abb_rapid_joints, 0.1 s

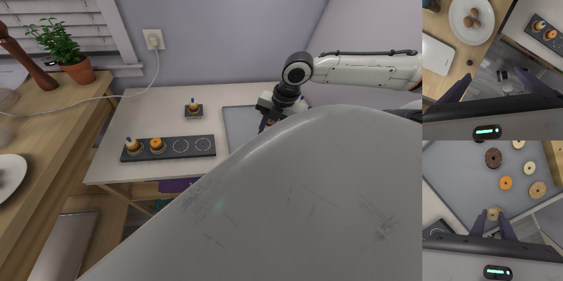R joints 83 109 -94 133 85 -81 101, 245 -438 74, 0 0 -100, -98 -22 0, 34. L joints 133 47 -110 99 120 -98 49, 427 241 317, 0 0 -100, 0 -100 0, 128. Torso joints 330. Base. Head -42 53. Camera 125 -50 510, 45 -40 -80, -67 -74 0
T_ROB_R: MoveAbsJ [83.1,109.0,-94.1,132.8,84.5,-80.9,101.4], vmax, fine, tool0;
T_ROB_R: g_MoveTo 34.2;
T_ROB_L: MoveAbsJ [132.7,46.7,-109.7,98.7,119.9,-98.3,49.2], vmax, fine, tool0;
T_ROB_L: g_MoveTo 128.0;
Set_torso [329.7];
Set_base [0.0,0.0,0.0];
Set_head [-42.0,53.0];

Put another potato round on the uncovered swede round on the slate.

T_ROB_R: MoveAbsJ [83.1,98.1,-92.0,130.9,85.2,-82.7,110.4], vmax, fine, tool0;
T_ROB_R: g_MoveTo 32.2;
Set_base [-0.1,0.0,0.0];
Set_head [-41.9,53.0];
